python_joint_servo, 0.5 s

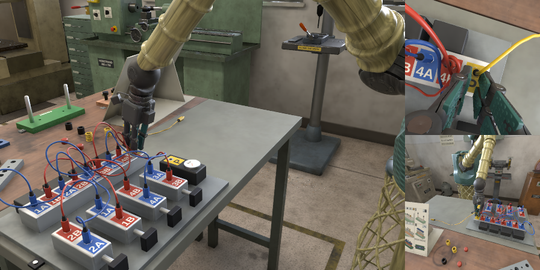R joints 132 6 -46 107 50 -28 -7, 607 -688 89, 10 -24 -96, -95 -31 -2, 14. Torso joints 635. Camera 1036 171 548, -57 -71 -42, -77 63 -1
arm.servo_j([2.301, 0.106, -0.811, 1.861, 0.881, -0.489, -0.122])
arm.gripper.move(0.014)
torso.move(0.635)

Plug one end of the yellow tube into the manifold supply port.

arm.servo_j([2.296, 0.101, -0.816, 1.859, 0.877, -0.493, -0.117])
arm.gripper.move(0.024)
